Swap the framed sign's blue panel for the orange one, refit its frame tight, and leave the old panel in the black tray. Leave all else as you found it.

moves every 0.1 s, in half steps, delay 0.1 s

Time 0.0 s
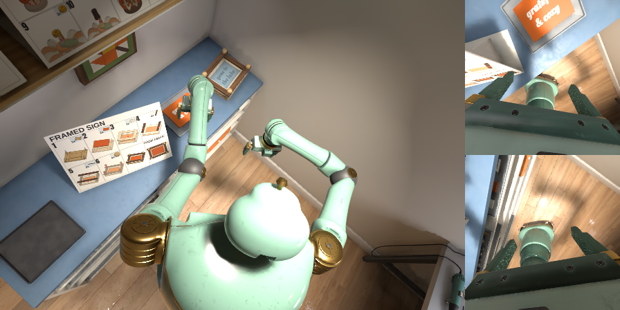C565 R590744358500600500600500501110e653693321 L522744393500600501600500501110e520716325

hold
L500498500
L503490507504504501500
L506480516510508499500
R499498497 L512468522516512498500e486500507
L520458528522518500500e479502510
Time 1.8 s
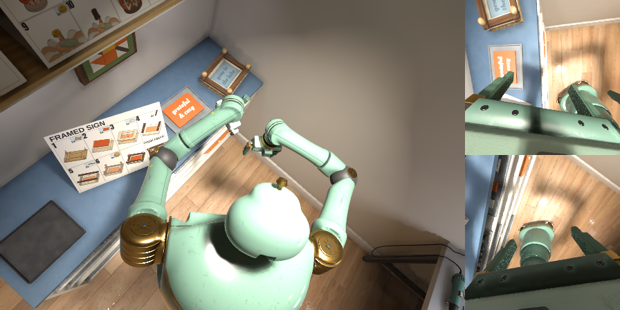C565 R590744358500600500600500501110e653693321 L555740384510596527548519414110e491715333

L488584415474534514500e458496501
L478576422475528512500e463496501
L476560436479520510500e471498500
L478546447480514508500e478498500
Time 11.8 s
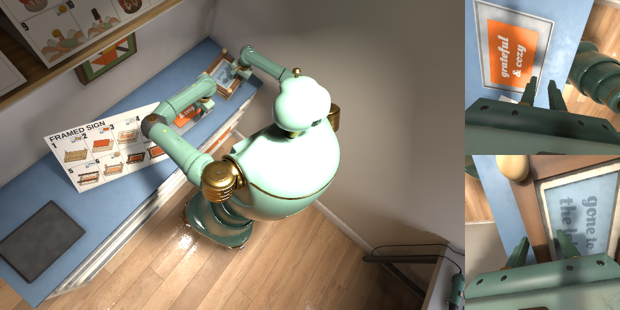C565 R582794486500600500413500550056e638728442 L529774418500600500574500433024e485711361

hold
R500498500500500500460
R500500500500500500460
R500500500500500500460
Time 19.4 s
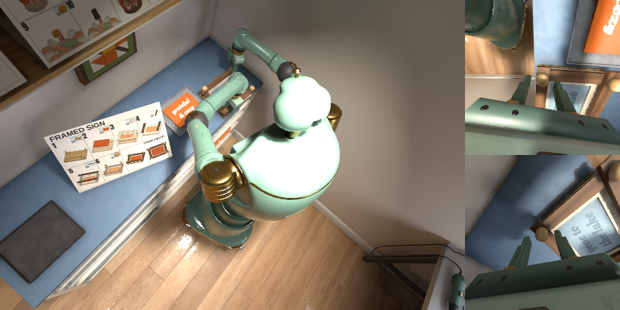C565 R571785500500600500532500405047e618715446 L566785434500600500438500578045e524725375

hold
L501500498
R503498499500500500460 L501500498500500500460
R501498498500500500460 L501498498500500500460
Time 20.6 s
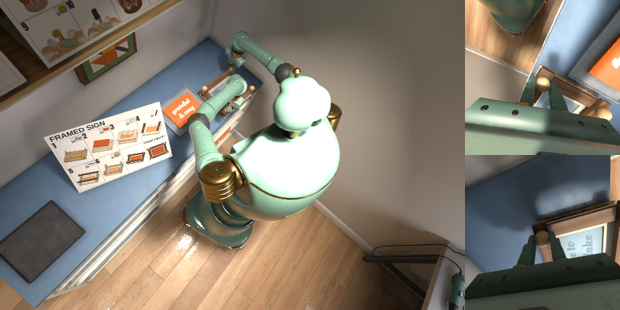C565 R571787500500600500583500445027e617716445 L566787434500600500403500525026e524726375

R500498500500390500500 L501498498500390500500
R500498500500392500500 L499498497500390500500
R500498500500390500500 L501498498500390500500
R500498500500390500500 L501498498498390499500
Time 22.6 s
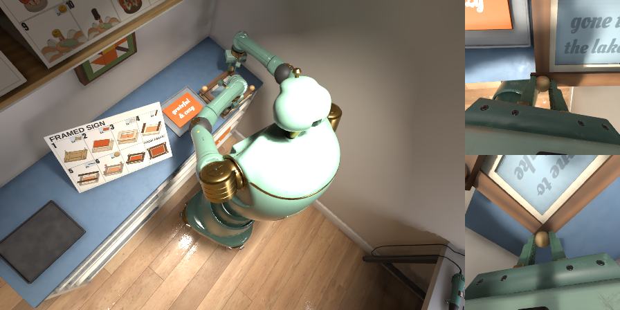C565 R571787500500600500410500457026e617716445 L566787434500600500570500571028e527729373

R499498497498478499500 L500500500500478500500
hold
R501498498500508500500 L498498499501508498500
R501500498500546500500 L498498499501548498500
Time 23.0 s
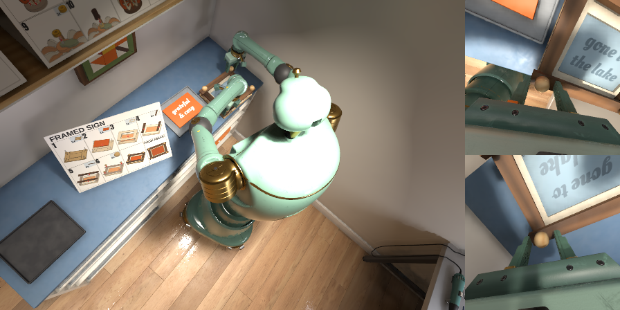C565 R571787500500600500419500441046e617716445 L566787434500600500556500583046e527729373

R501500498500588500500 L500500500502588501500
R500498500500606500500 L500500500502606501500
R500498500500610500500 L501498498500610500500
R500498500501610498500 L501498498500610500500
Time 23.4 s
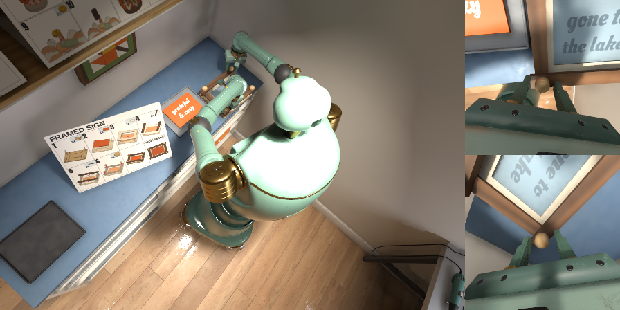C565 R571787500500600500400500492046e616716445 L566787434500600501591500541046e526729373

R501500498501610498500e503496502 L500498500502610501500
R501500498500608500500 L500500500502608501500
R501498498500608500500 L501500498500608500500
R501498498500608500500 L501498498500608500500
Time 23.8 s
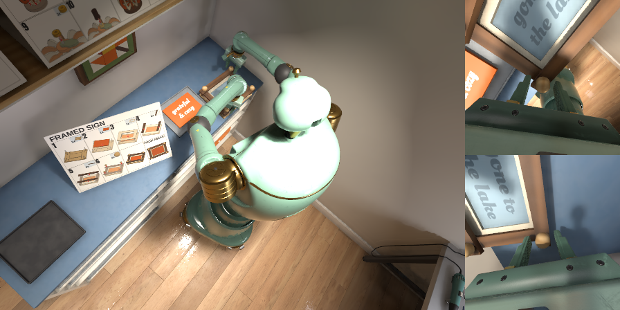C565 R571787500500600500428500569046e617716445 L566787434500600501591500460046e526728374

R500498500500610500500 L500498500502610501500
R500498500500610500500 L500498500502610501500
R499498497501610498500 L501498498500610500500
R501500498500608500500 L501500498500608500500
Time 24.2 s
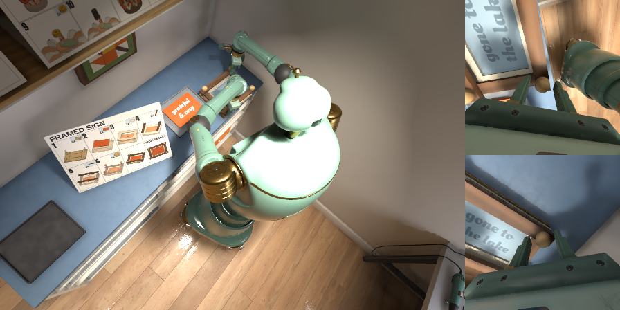C565 R571787500500600500513500599046e617716445 L566787434500600500521500402046e525727374

R500500500500608500500e499492502 L500500500502610501500
R500498500500608500500 L500500500502608501500
R501496498500610500500 L499498497502610501500
R501498498500608500500 L501498498500608500500
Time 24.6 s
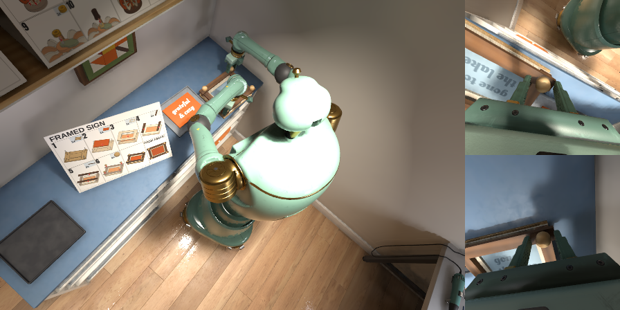C565 R571787500500600500576500565046e617715445 L566787434500600500450500413046e525727374

R500500500500610500500 L500500500500608500500
R498500499500608500500 L500500500502608501500
R501498498500608500500 L500498500502608501500
R501498498500610500500 L501498498500610500500
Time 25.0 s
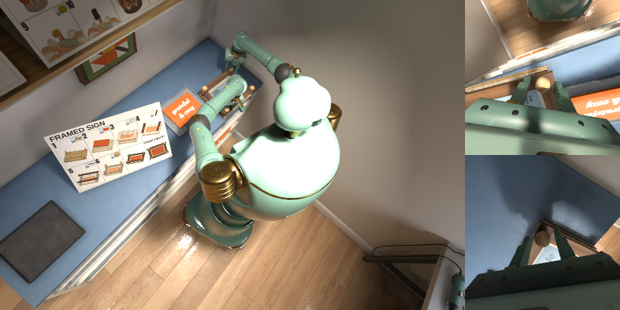C565 R571787500500600500599500487046e616716445 L566787434500600500402500478046e525727374

R501498498500612500500 L501498498500610500500
R500500500500608500500 L500500500500608500500
R500500500501600498500e502492501 L500500500500602500500
R499498497501562498500 L500498500501564498500
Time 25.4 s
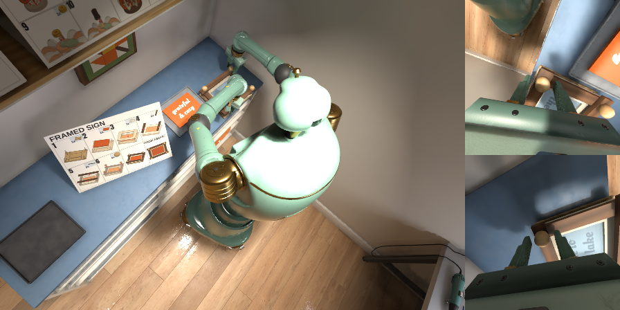C565 R571787500500600500557500418046e616716445 L566787434500600500418500558046e525726375

R501498498500522500500
R500498500 L499500497500502500500
L501500498
hold
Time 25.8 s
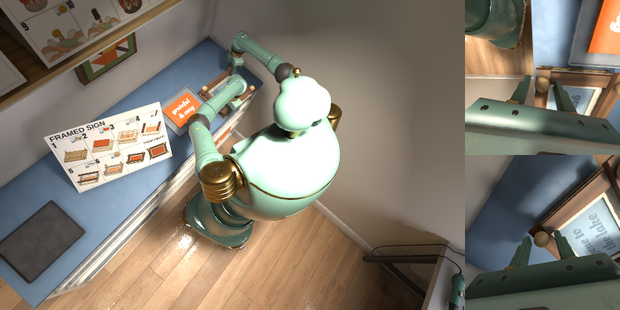C565 R571787500500600500532500405046e616715445 L566787434500600500438500579046e525726375

hold
hold
hold
R500498500502500501500 L500498500
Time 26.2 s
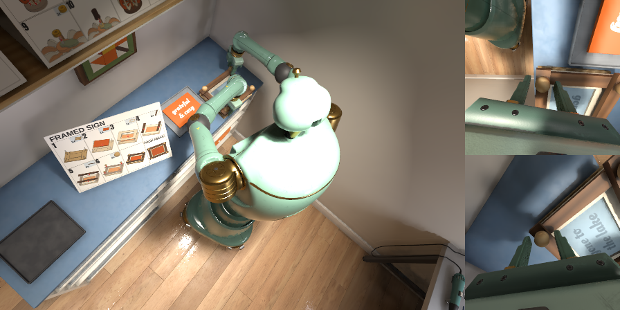C565 R571787500500600500532500405046e616715445 L566787434500600500438500578046e525726375

R498498499502500501460 L500498500499500502460
R498498499500500500460 L500498500499500502460
R500498500500500500468 L500500500500498500460
L498500499500498500490
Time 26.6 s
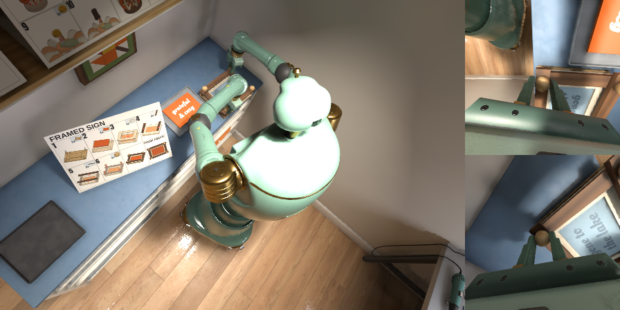C565 R571787500500600500532500405027e617715446 L566787434499600500438500578027e525726375

R500498500500492500500 L498500499502492501490
R500498500500454500500 L498500499500454500490
R500498500500412500500 L498500499500412500500
R500498500500394500500 L500500500500394500500
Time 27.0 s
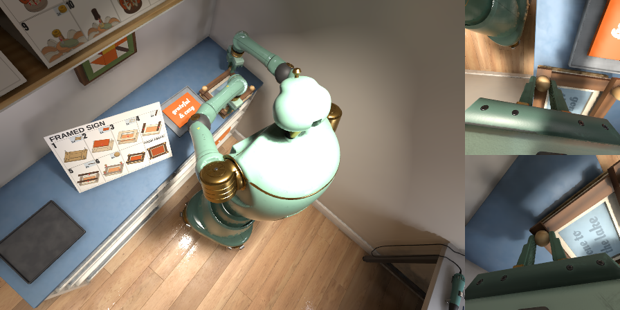C565 R571787500499600500553500415027e617715445 L566787434500600500420500561027e525726375

R500498500501390498500 L501500498500390500500e499496502
R500498500501390498500 L501500498500392500500
R500498500500390500500 L502500497500392500500
R502498501500388500500 L502500497500390500500
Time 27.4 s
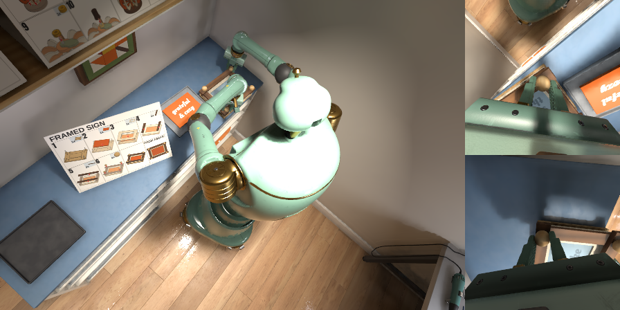C565 R571787500500600500599501483027e617716445 L566787435499600500402500482027e525726375

R502498501500390500500 L502500497500390500500
R500498500500390500500 L502500497500390500500
R500498500501390498500 L502500497498390499500
R500498500501392498500 L501500498499392497500
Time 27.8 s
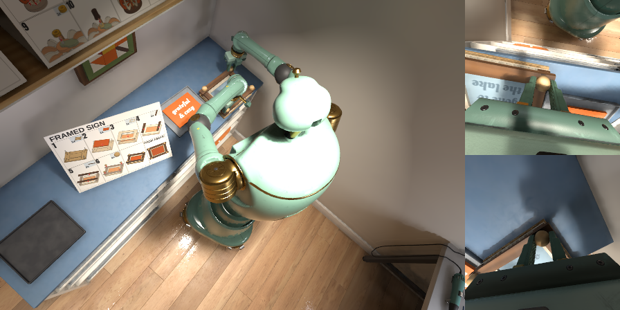C565 R571786500499600500579500562027e617716445 L566787434499600500447500415027e525727374

R500498500500390500500 L503500499500390500500
R499498497500388500500e501494503 L503500499500388500500
R499498497501390498500 L503500499500390500500
R498498496501390498500 L502500501501390498500
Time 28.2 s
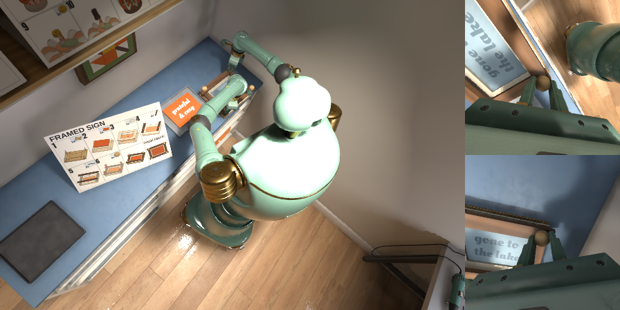C565 R571786500499600500507500600027e617715445 L566787434499600500528500404027e526727374

R498498496500388500500 L502500501501390498500
R499498494498390499500 L501500503500390500500e499498502
R499498494498390499500 L501500503502390501500
R497498493498390499500 L501500503502390501500
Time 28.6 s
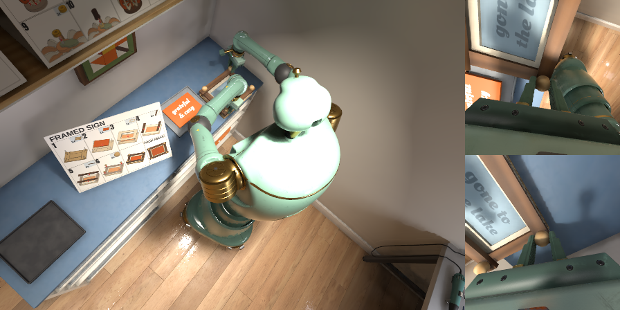C565 R571786501500600501431499572027e617716445 L566787434500600499590500456027e526727374

R497498493498388499500 L499500502503388499500
R498498492498390499500 L499500502502390501500
R500498493498392499500 L499500502500392500500
R499498494497388501500 L499500502502390501500
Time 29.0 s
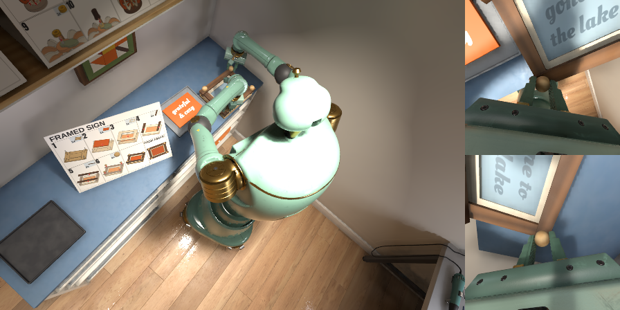C565 R571786500500600501400500508027e617716445 L566787434500600500596501527026e526728374

R499498494497396501519e499494502 L499500502502398501520
R499498497498438499500 L499500502502436501500
R501498498500480500500
hold
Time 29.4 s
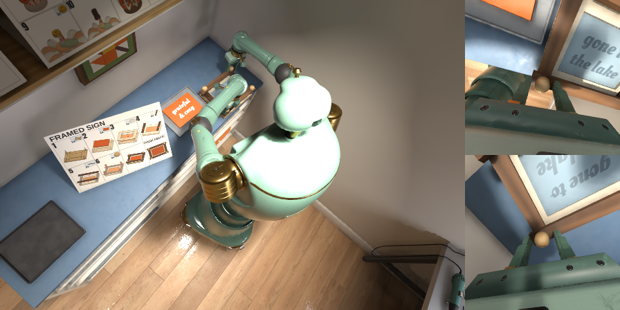C565 R571786500500600501419500441046e617716445 L566787434499600500556500583046e527729373

R501500498500508500500 L500498500500508500500
R501500498500546500500 L498498499500546500500
R498500499500588500500 L501498498500588500500
R500498500500608500500 L501500498500608500500
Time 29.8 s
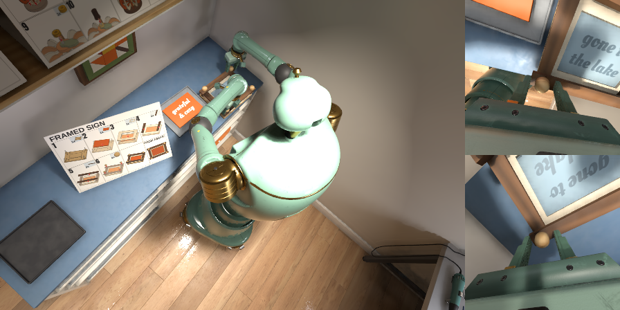C565 R571786500500600501412500453046e617716445 L566787434499600500567500574046e527729373

R500498500500608500500 L500500500500608500500
R501500498500608500500 L500500500500608500500
R499500497500610500500 L500498500500610500500
R501498498502610501500e507498504 L499498497500610500500
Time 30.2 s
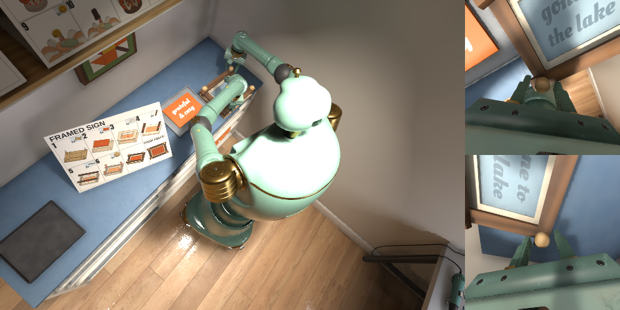C565 R571786500500600500406500533046e616716445 L566787434500600500600500501046e526728374

R500498500500608500500 L499500497500610500500
R500498500500608500500 L500500500500608500500
R499498497500610500500 L502498501500610500500
R501498498500608500500 L500498500500608500500
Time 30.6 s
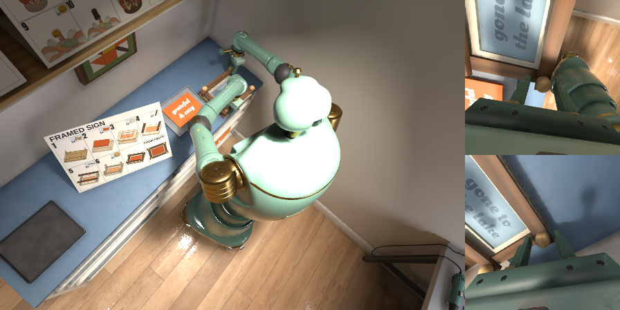C565 R571786500500600500462500592046e616716445 L566787434500600500567500426046e526727374

R501500498500608500500 L501498498500608500500
R498500499500610500500e501496503 L500500500502610501500
R500498500500610500500 L500500500502610501500
R502498501500610500500 L498498499500610500500
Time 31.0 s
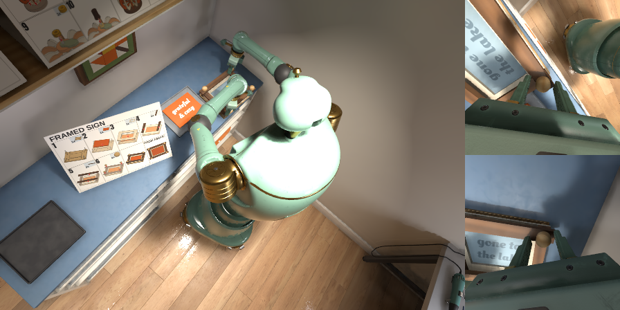C565 R571787500500600500552500586046e616715445 L566787434499600500481500402046e526727374

R501498498502610501500 L501498498500610500500
R499498497502610501500 L501500498500610500500
R500498500500610500500 L501500498500608500500
R500500500500610500500 L500498500500608500500
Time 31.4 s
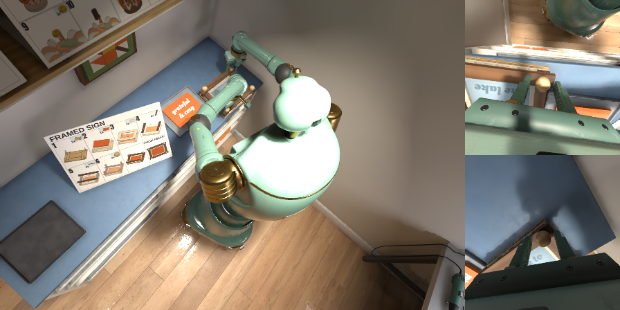C565 R571786500500600501596500529046e617716445 L566787434499600500420500440046e525727375

R500498500500610500500 L500498500500610500500
R501498498502608501500 L501498498500610500500
R499498497502608501500e505496503 L501500498501610498500
R501500498500610500500 L500500500501610498500
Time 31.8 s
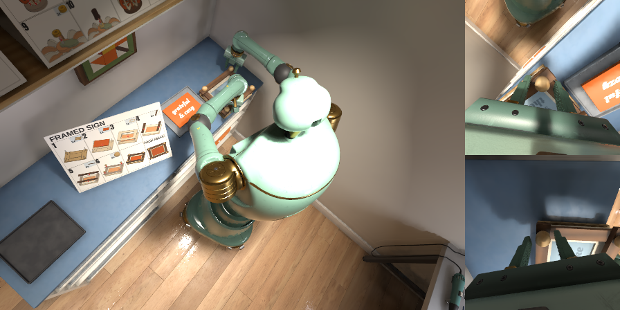C565 R571786500500600501580500440046e617716445 L566787434499600500404499530046e525726375

R500498500500604500500 L500498500500602500500
R498498499502562501500 L500498500500562500500
R500498500502520501500 L500500500500520500500
hold
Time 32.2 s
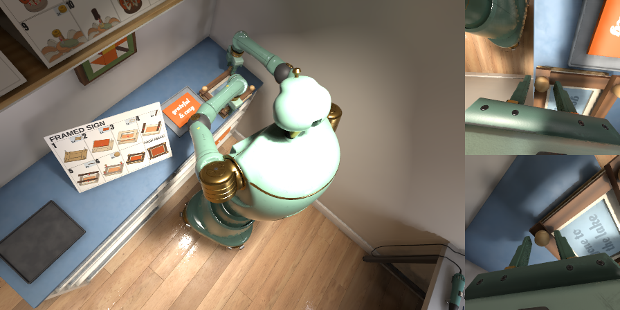C565 R571786500500600501533500406046e616715445 L566787434500600500437500577046e525726375

hold
hold
L501498498
hold
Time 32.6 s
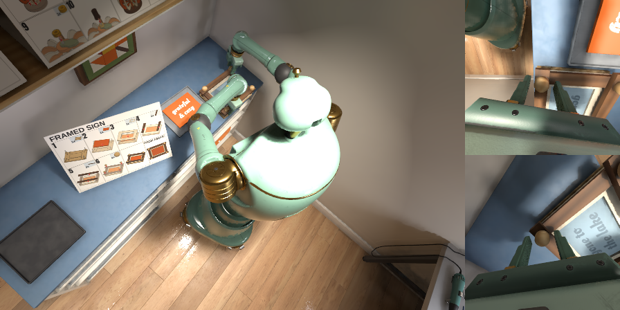C565 R571786500500600501532501405046e617715445 L566787434500600500437500578046e525726375

R501500498
hold
hold
R500498500498500499500
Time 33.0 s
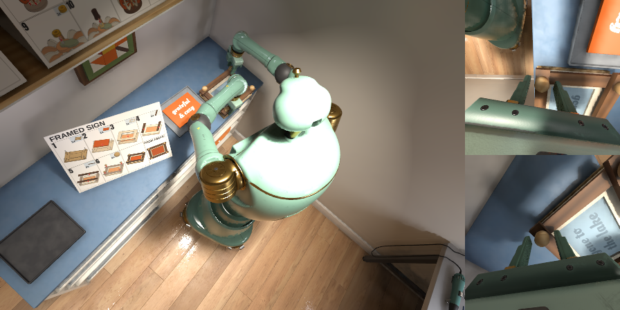C565 R571786500500600501532501405046e617716445 L566787434500600500437500578046e525726375

R498498499498500499460 L501500498500502500460
R498498499500500500460 L501500498501502498460
R499500497500500500469 L503498499500500500465
L500498500
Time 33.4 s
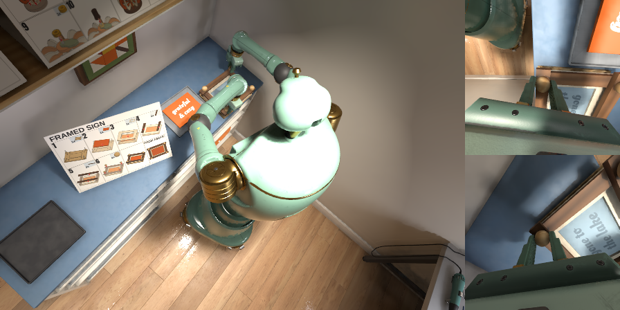C565 R571786500500600500532500405027e615715445 L566787434500600500438500579027e525726375

R501500498500492500500 L500498500500492500500
R501500498499454502500 L500498500501454498500
R501500498499412502500 L500498500500412500500
R501500498500394500500 L500498500500394500500e496496502
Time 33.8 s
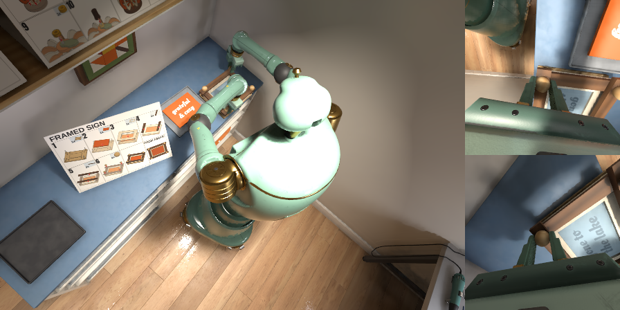C565 R571786500500600500546500411027e616715445 L566787434500600500427500568026e525726375

R500500500500392500500 L501498498500392500500
R500500500500392500500 L501498498500392500500
R500500500500390500500 L501498498500390500500
R500500500500390500500 L501498498500390500500
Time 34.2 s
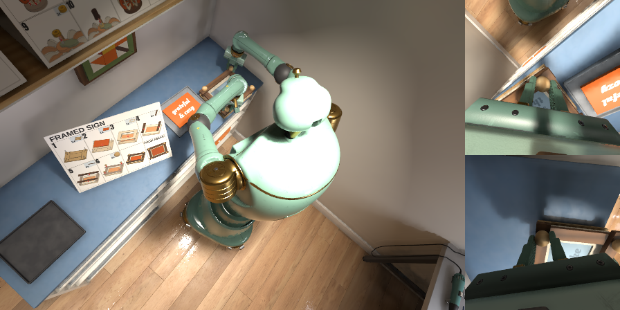C565 R571786500500600500599500483027e616716445 L566787434500600500402500482026e525726375

R500500500500390500500 L501498498498390499500
R498500499498392499500e496492502 L501498498498392499500
R498500499498392499500 L501498498500392500500
R498500499499390502500 L501498498500390500500
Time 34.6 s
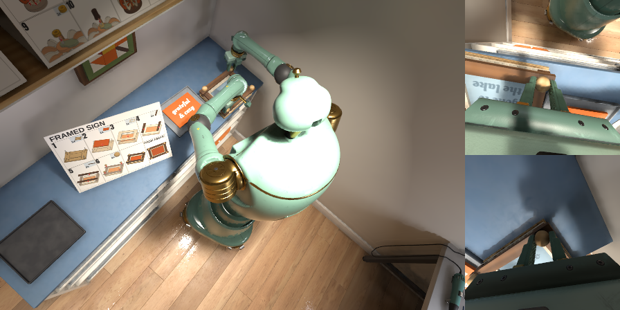C565 R571786500500600500579500562027e616715445 L566787434500600500447500415026e525727374

R498500499499390502500 L501498498500392500500
R499500497499392502500 L500498500498392499500
R498500496499390502500 L500498500498390499500
R498500496497390501500 L500498500500390500500
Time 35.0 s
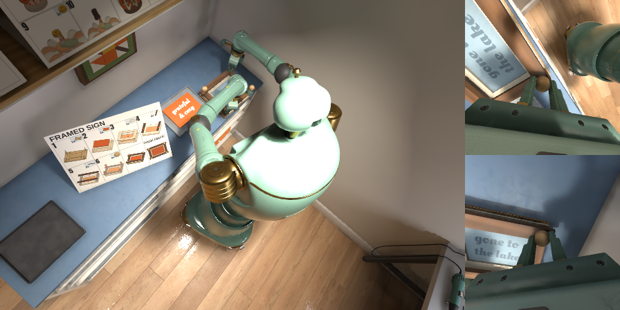C565 R571786500500600500507500600027e617716445 L566787434500600500527500404026e526728374

R498500496498390499500 L500498500500390500500e499496502
R499500494498390499500 L499498502500390500500
R499500494497390501500 L499498502500390500500
R500500493497390501500 L499498502500390500500
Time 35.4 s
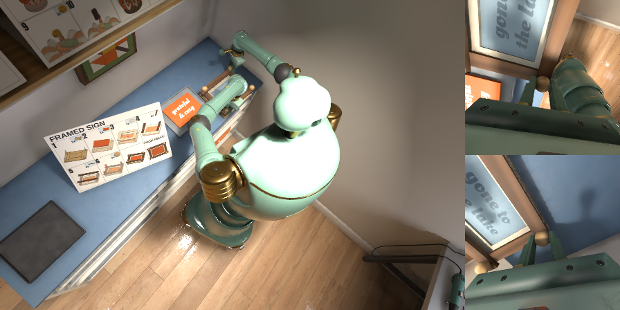C565 R571786501500600501431500572027e616716445 L566787434500600500590500455026e526727374

R500500493498390499500 L497498501500388500500
R500500493498390499500 L499498502502388501500
R500500493497390501500e499494502 L498498503502390501500
R499500494497388501500 L498498503502390501500
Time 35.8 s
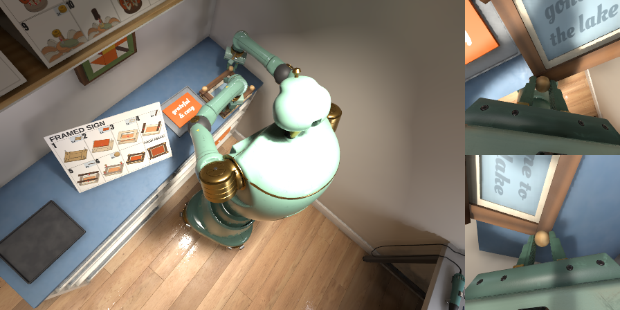C565 R571786501500600501400500508027e616716445 L566787434500600500596500527026e526728374

R499500494498396499519 L498498503500398500520
R499500494498438499500 L499498502500438500500
R501498496498480499500 L500500500502478501500
L498500499
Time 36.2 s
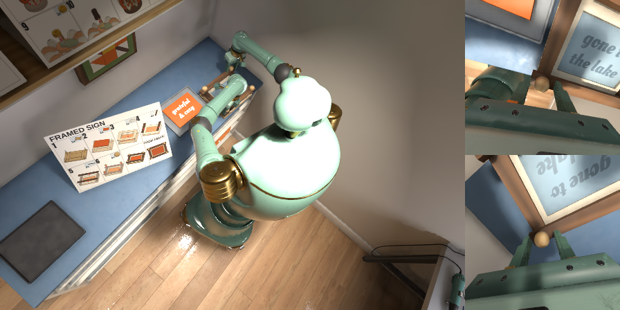C565 R571786500500600500418500442046e616715445 L566787434500600500557500582046e527729373

R500498500500508500500 L498500499500508500500
R500498500500546500500 L500500500500548500500
R500498500500588500500 L500498500500588500500
R501500498500606500500 L501498498500606500500
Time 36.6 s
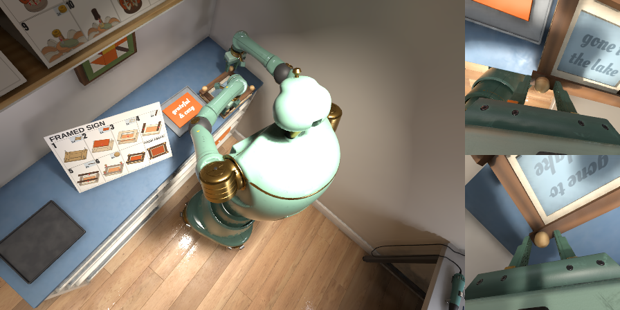C565 R571786500500600500407500462046e615715445 L566787434500600500574500567046e527728373

R499500497502608501500 L501500498500610500500
R501498498501610498500 L500500500502610501500
R501498498501610498500 L500498500502610501500
R500498500501610498500e502496504 L498498499500608500500
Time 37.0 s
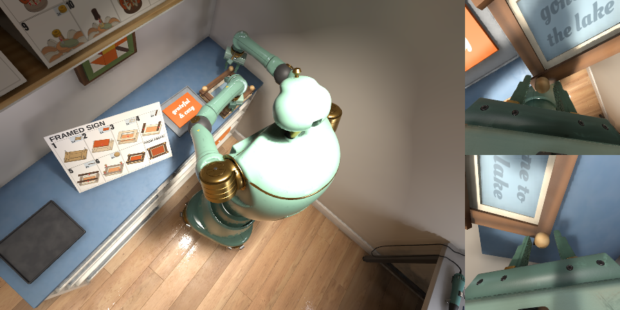C565 R571786500500600500410500543046e616716445 L566787434500600501599500490046e526728374

R500500500500610500500 L501500498500608500500
R500500500500608500500 L501500498500610500500
R501498498500608500500 L500498500500610500500
R501498498500610500500 L500498500502608501500
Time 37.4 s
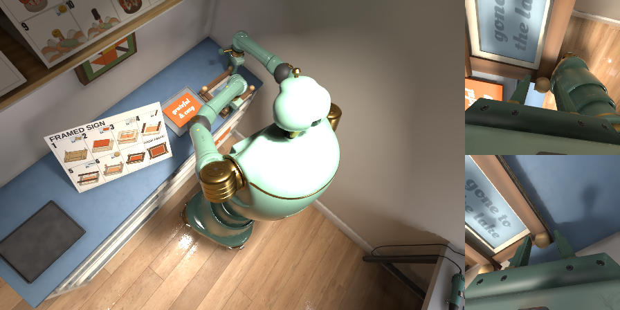C565 R571786500500600500462500592046e616716445 L566787434500600500567500426046e526728374

R501498498501610498500 L501498498502610501500
R499500497501608498500 L501500498500610500500
R498498499500610500500e499494502 L500500500500608500500
R500498500500610500500 L500498500500608500500
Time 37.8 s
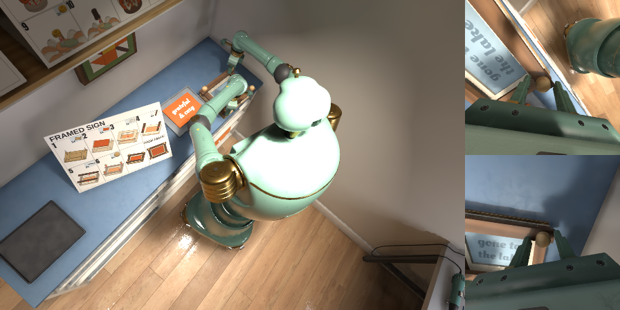C565 R571786500500600500552500586046e616716445 L566787434500600500480500402046e525727374

R502498501500610500500 L501498498500610500500
R499498497502608501500 L501500498502610501500
R499498497501608498500 L500500500503610499500
R501500498500608500500 L500498500500608500500
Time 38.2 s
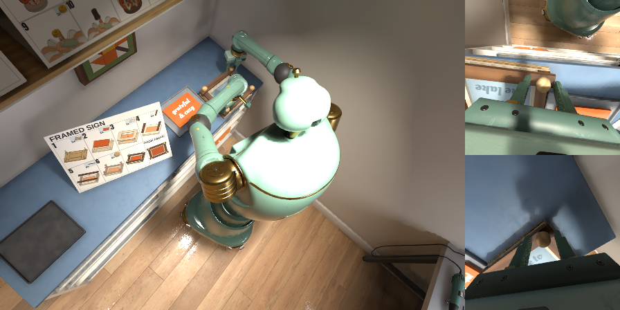C565 R571786500500600500598500518046e616716445 L566787434500600500413500450046e525727375

R500498500500608500500 L501498498500608500500
R502498501501610498500 L501498498500608500500
R500498500501610498500e497492501 L500500500500608500500
R498500499502610501500 L500500500501610498500
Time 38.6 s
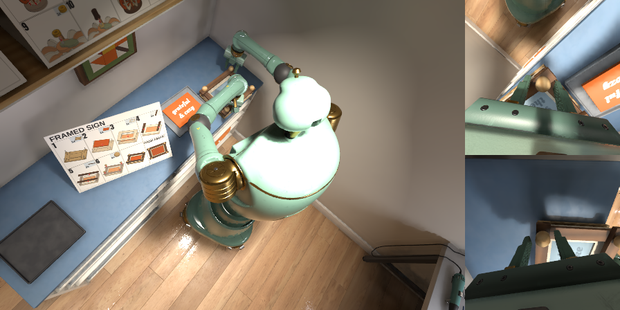C565 R571786500500600499580499439046e615715445 L566787434500600500404500530046e525726375

R500498500502602501500 L500498500501602498500
R501500498500562500500 L500498500500562500500
L500498500500522500500
hold
